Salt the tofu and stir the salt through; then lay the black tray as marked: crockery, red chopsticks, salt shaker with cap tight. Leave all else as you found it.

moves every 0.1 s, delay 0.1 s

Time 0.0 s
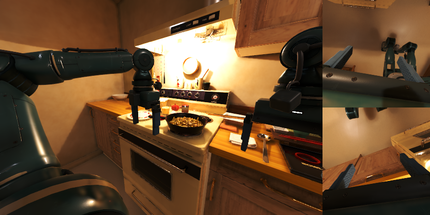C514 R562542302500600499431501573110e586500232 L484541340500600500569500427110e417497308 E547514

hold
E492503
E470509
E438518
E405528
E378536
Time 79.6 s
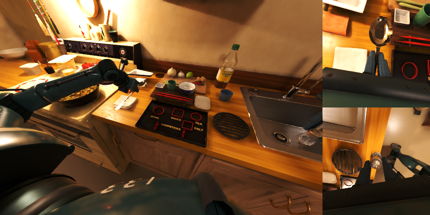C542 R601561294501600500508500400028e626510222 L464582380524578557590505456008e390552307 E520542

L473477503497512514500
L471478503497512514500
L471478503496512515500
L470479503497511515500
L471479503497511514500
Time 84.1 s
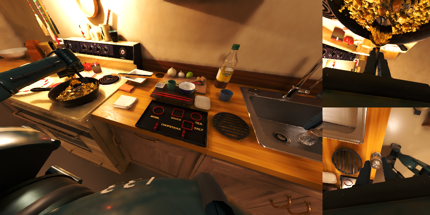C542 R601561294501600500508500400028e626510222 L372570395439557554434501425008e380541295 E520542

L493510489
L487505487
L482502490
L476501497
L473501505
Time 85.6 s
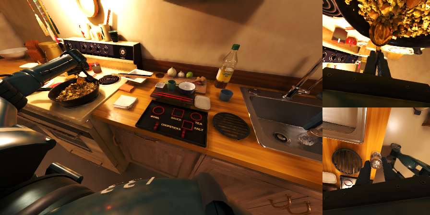C542 R601561294501600500508500400028e626510222 L368574413438557554434500425008e390543309 E520542

L532500485
L527500478
L519500472
L511500468
L502500466
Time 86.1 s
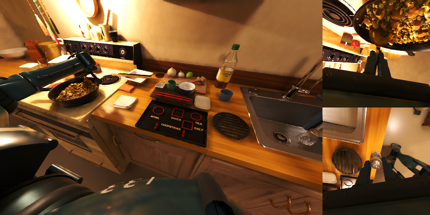C542 R601561294501600500508500400028e626510222 L383574402438557555434501425008e387543305 E520542

L493500466
L484500470
L477500474
L470501482
L466501492
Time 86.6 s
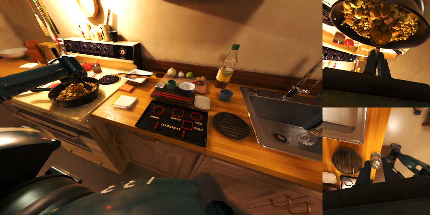C542 R601561294501600500508500400028e626510222 L377574387439557555434501425008e377540291 E520542

L466501505
L471500515
L481500521
L490500524
L500500523
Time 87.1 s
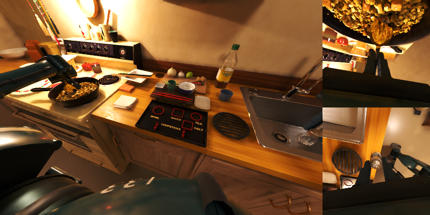C541 R601561294501600500508500400028e626510222 L362574392439558554434500425008e377540289 E520542

L506500519
L511499515
L513499511
L515499507
L516499504
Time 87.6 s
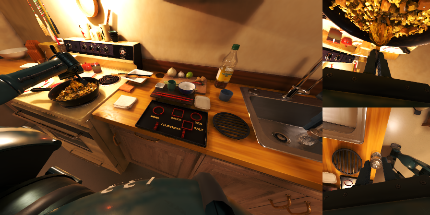C542 R601561294501600500508500400028e626510222 L366574400439558554434500425008e382542298 E520542

L519500499
L520500492
L518500483
L513500475
L503500470
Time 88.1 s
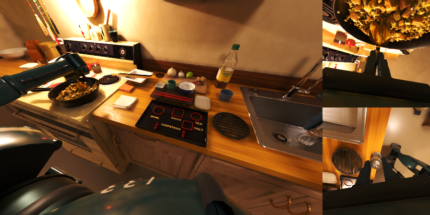C542 R601561294501600500508500400028e626510222 L376574396439557555434501425008e382542298 E520542

L492500468
L481500472
L474501479
L468501488
L466500498
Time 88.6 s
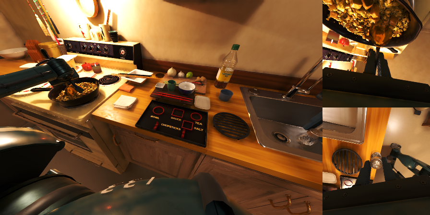C541 R601561294501600500508500400028e626510222 L369574382439558554434501425008e374538284 E520542

L466500508
L469500516
L475501523
L482500529
L491500533
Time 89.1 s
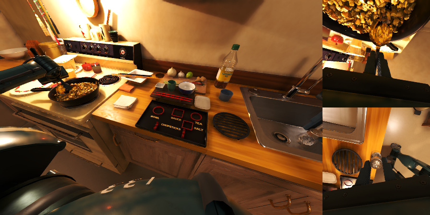C541 R601561294501600500508500400028e626510222 L353574388439558554434500425008e375539285 E520542

L499500535e516506532
L508500534e518504532
L517499531e519504530
L525499525e517503524
L530499518
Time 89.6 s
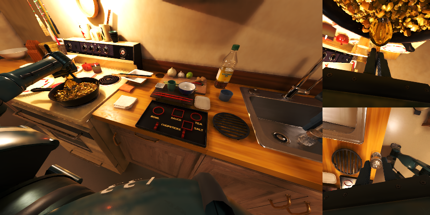C542 R601562294501600500508500400028e626510222 L354574406438558554434500425008e384542301 E520542

L532499508
L534499499
L531499488
L525499480
L516500473
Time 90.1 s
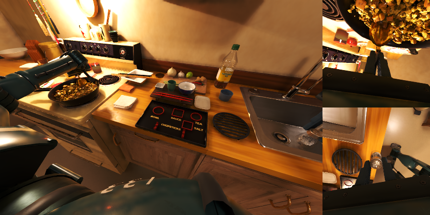C542 R601562294501600500508500400028e626510222 L373573407438557554434500425008e387543305 E520542

L507500471
L502500480
hold
hold
hold
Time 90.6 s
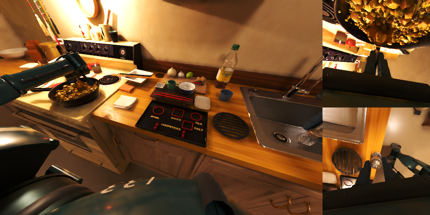C541 R601562294501600500508500400028e626510222 L376573398439557554434501425008e382542298 E520542

hold
hold
hold
hold
hold
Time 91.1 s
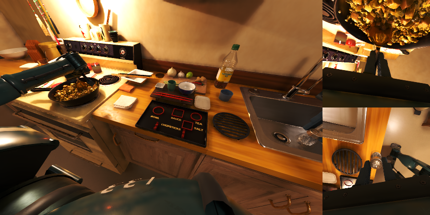C542 R601562294501600500508500400028e626510222 L376573398439557554434501425008e382542298 E520542

hold
hold
hold
L493499491
L485499484
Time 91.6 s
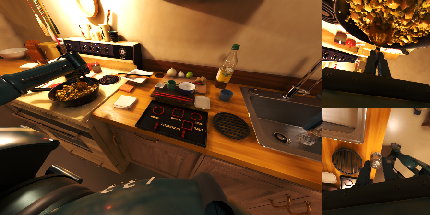C542 R601562294501600500508500400028e626510222 L376573398439557554434501425008e382542298 E520542

L482499485
L482499492
L484500498
L484500502
L484500506500500501500
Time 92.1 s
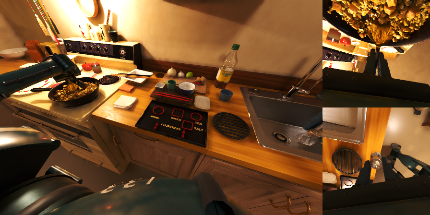C542 R601562294501600500508500400028e626510222 L367573393439558554434501425008e378540291 E520542

L485500510
L489500516
L493499521500500500500
L503499526
L513499527
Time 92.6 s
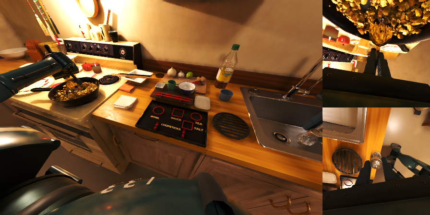C542 R601562294501600500508500400028e626510222 L361573400438558554434500425008e380541296 E520542

L523499523
L529499515
L532499503e507498510
L533499493
L529499483
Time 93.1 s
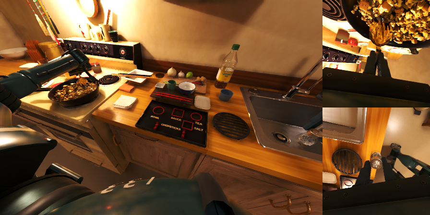C542 R601562294501600500508500400028e626510222 L373573409438557554434500425008e388543306 E520542

L523500476
L515500471
L507500467
L499500466
L490500467
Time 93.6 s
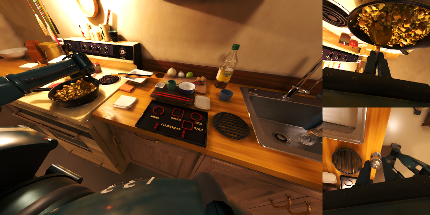C542 R601561294501600500508500400028e626510222 L384572394439557555434500425008e383542299 E520542

L481500470
L474500475
L470500484
L467501492
L465500501
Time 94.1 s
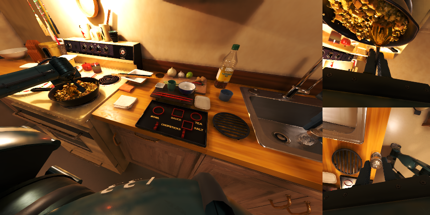C541 R601561294501600500508500400028e626510222 L374572382439557554434501425008e375539284 E520542

L467500509
L472500518
L479500526
L490500531
L500500533
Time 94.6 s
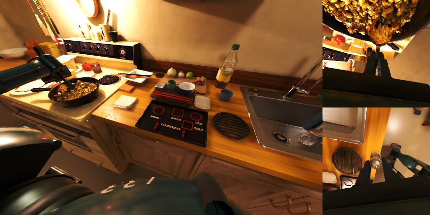C542 R601561294501600500508500400028e626510222 L357573390439558554434500425008e375539285 E520542

L511499530
L520499524
L523499514
L523500504
L520499497
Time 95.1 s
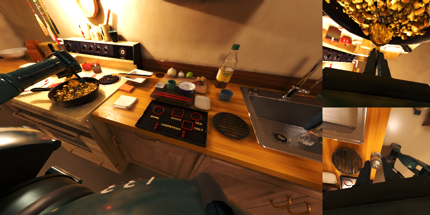C542 R601561294501600500508500400028e626510222 L365572402438557554434500425008e382542299 E520542

L516499492
L512500489
L509499488
L502494493
L496487498
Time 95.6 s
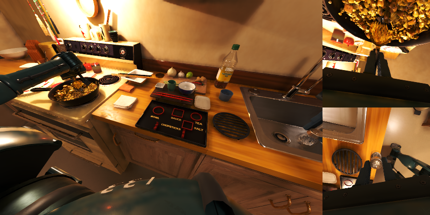C542 R601561294501600500508500400028e626510222 L372572397438557554434500425008e381542297 E520542

L493483500
L494480500
L494477500500500500500
L494476499499500499500
L495475498499500498500e500494502
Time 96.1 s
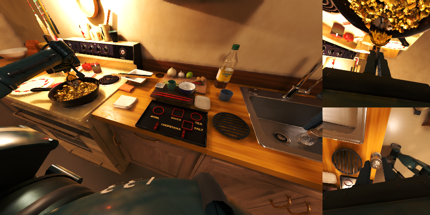C542 R601561294501600500508500400028e626510222 L368562397438558554434500425008e381541296 E520542

L495473496498500498500e501493501
Re499499500 L495473495498500498500e501493502
L496473495498500497500
L496473496498500497500
L496475496498501498500
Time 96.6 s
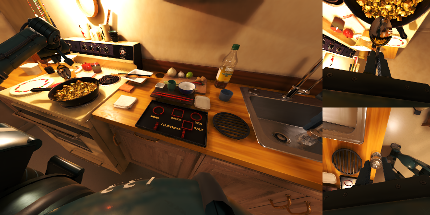C542 R601561294501600500508500400028e626510222 L366547395441562552434500425008e381537297 E520542

L497484497499500499500
hold
L500499500500500500500
hold
L500500500
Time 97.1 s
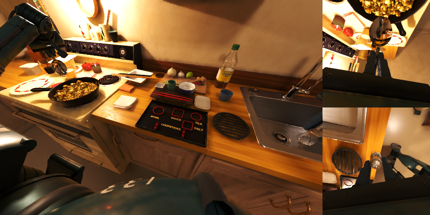C542 R601561294501600500508500400028e626510222 L365542394442564551434500425008e382536299 E520542

hold
hold
L497504495
L494508490
L493511488
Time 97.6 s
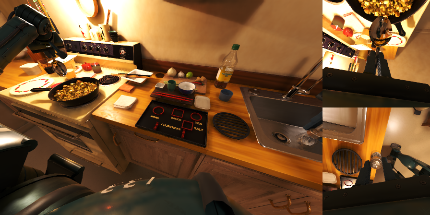C542 R601562294501600500508500400028e626510222 L364543393442564551434500425008e382536298 E520542

L494510489
L496506493
hold
hold
hold
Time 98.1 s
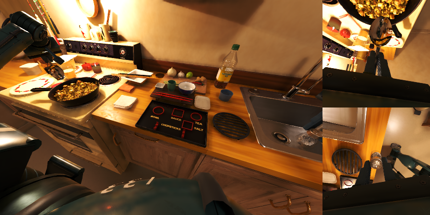C542 R601561294501600500508500400028e626510222 L362546389443564551434500425008e378537292 E520542

L507513505501500502500
L515526509502500503500
L518533512503500504500
L517532511503500503500
L514530509503500503500
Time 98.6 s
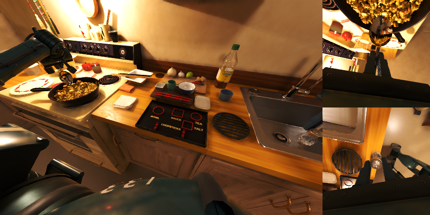C542 R601561294501600500508500400028e626510222 L367556392440561552434500425008e379539293 E520542

L511528507502500502500
L506526504501500501500
L502522501
L497516494
L492510488
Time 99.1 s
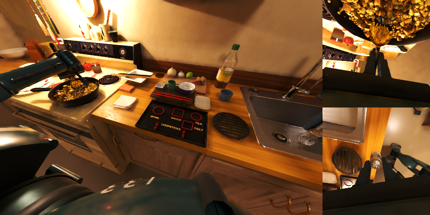C542 R601561294501600500508500400028e626510222 L372571395439557554434500425008e380541295 E520542

L486505487
L482502490
L477501497
L474500505
L476500516
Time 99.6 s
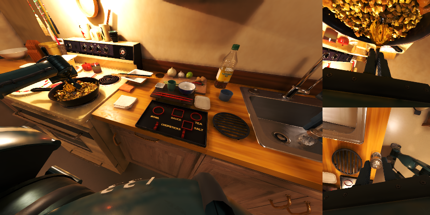C542 R601561294501600500508500400028e626510222 L362574391439558554434500425008e376540289 E520542

L481499525
L492500532
L502500534
L513500532e520502530
L522500528
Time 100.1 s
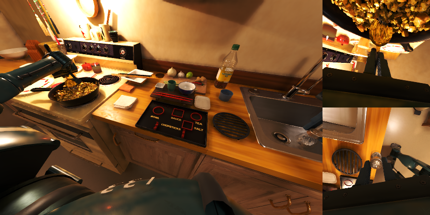C542 R601561294501600500508500400028e626510222 L356574404439558554434500425008e383542300 E520542

L528499520
L533499512
L534499503
L534499495
L531500485
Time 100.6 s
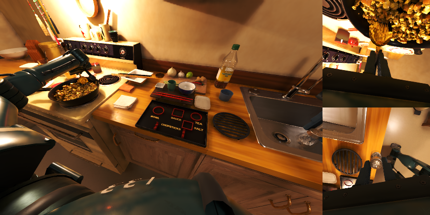C542 R601561294501600500508500400028e626510222 L373573413438557554434500425008e391543309 E520542

L526500478
L518500472
L511501468
L502501466
L494500466
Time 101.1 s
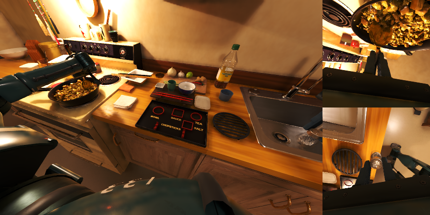C542 R601561294501600500508500400028e626510222 L384573399439557555434500425008e385542303 E520542

L484500469
L476500474
L470501483
L467501493
L467500504
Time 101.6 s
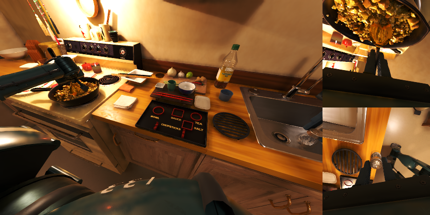C541 R601561294501600500508500400028e626510222 L373573386439558554434500425008e376540288 E520542

L471500514
L481500521
L491500525
L500499523
L506499519
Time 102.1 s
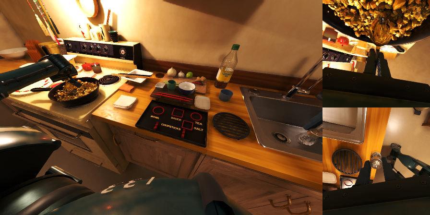C541 R601561294501600500508500400028e626510222 L362574394439558554434500425008e378540291 E520542

L510499514
L513499511
L515499507
L517499504
L519499499
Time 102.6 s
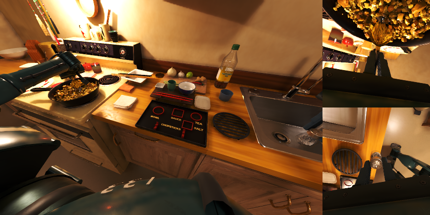C542 R601561294501600500508500400028e626510222 L368573401439557554434500425008e382542299 E520542

L520499492
L518500483
L512500475
L502499469
L492499468
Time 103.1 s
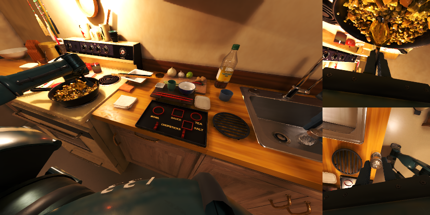C542 R601561294501600500508500400028e626510222 L377573395439557555434500425008e380542296 E520542

L482500472
L474500479
L468500488
L465500497
L466500508
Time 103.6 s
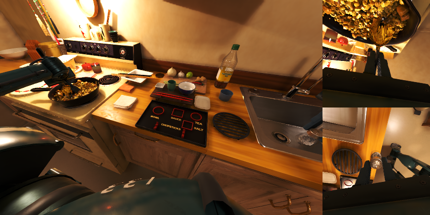C541 R601561294501600500508500400028e626510222 L365573382439558554434501425008e374538282 E520542

L469500516
L476500523
L482499529
L491499533
L499500535e516505533
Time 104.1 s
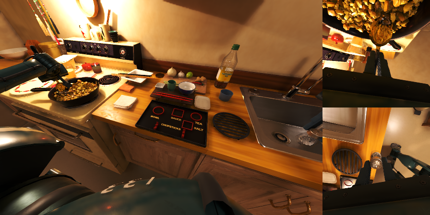C541 R601561294501600500508500400028e626510222 L351572393439558554434500425008e376539288 E520542

L509500534e518503532
L517499530e518502529
L524499524
L529499518
L533500509
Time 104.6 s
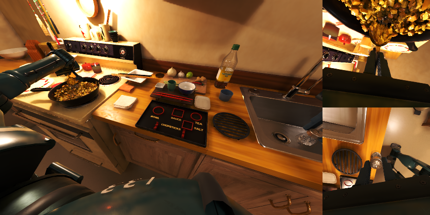C542 R601562294501600500508500400028e626510222 L359572409438557554434500425008e386542304 E520542

L533500500
L531500489
L526499479
L516499472
L506499471
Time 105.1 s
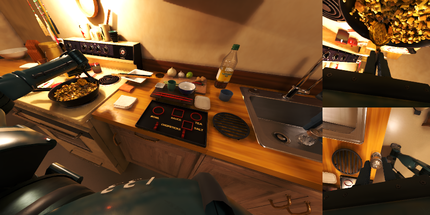C542 R601562294501600500508500400028e626510222 L375572405439557555434500425008e386542304 E520542

L497495481
L492491493
L494492499
hold
hold
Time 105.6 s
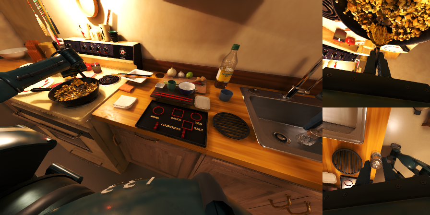C542 R601562294501600500508500400028e626510222 L374570398439558554434500425008e381541298 E520542

hold
L496492500
L492484500
L490480498
L491479497
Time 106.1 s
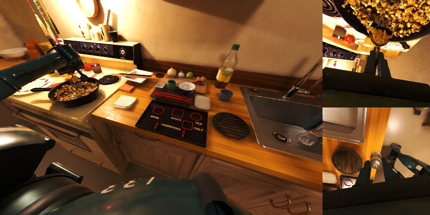C542 R601562294501600500508500400028e626510222 L371565398439557554434500425008e381540297 E520542

L490478493499500499500
L489478489498500497500
L488478487498500497500
L488478487497500497500
L488478487497500497500
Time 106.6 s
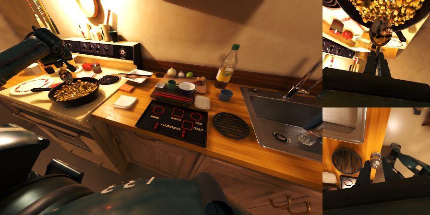C542 R601562294501600500508500400028e626510222 L366553393441561552434500425008e379539294 E520542

L489479488498500498500
L494488492499500499500
L498496497
hold
hold
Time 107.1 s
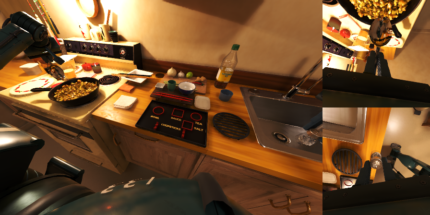C542 R601562294501600500508500400028e626510222 L362546389442564551434500425008e378537292 E520542

hold
hold
hold
hold
hold
